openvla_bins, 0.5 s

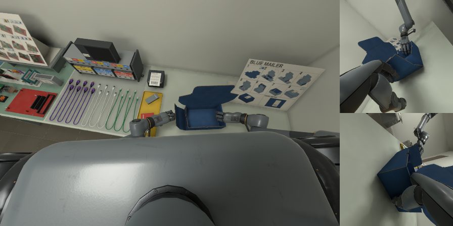R 358 24 792, -12 -20 97, -99 0 -12, 5, tips 18 49 121, 26 70 124, 6 72 124, -15 73 122. L -9 47 729, 31 5 95, -85 46 25, 52, tips 17 -13 123, 27 -81 125, 6 -81 124, -16 -81 121. Base. Head -3 69. Camera 1568, 0 -36 -93

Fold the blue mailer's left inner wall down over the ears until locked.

128 128 127 128 128 128 0 128 128 128 128 128 128 128 128 128 128 128 128 182 114 118 131 147 165 139 128 128 128 128 128 128 128 128 128 128 128 128 128 128 128 128 128
